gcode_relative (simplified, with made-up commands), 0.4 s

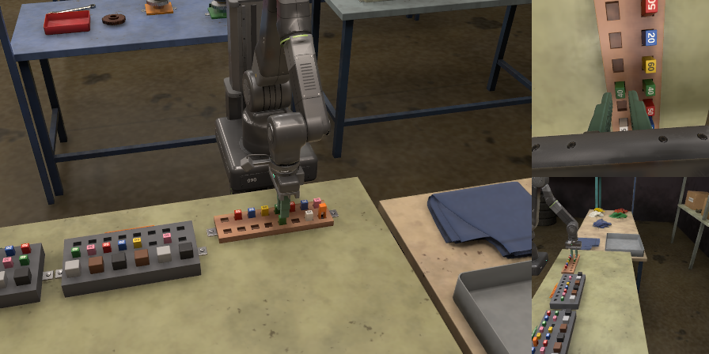R 429 -47 61, -1 0 -100, -100 1 1, 21. Base. Camera 1478 -339 971, -78 18 -60, 23 97 0

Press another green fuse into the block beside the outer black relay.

G91 G1 X0.2 Y-1.6 Z-0.5
